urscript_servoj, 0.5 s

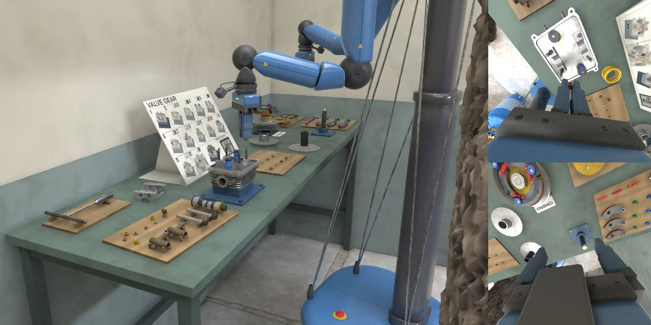R joints 20 28 81 0 -108 -20, 563 -393 264, 0 0 -100, 0 -100 0, 94. L joints 36 -9 113 0 -104 -154, 325 389 183, 0 -1 -100, 88 -47 0, 10. Torso joints 845. Base. Camera -434 1403 484, 57 -76 -30, -80 -60 0
servoj([0.3535, 0.4811, 1.4054, 0.0001, -1.8868, -0.3535]) # right
rq_move(0) # right
servoj([0.6214, -0.1494, 1.9658, 0.0056, -1.8178, -2.6828]) # left
rq_move(229) # left
set_torso([0.845])
set_base([0.000, 0.000, 0.0000])

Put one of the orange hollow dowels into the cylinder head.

servoj([0.6878, -0.1547, 1.9402, -0.0002, -1.7887, -2.9037]) # left
rq_move(255) # left
set_base([0.000, 0.000, 0.0004])
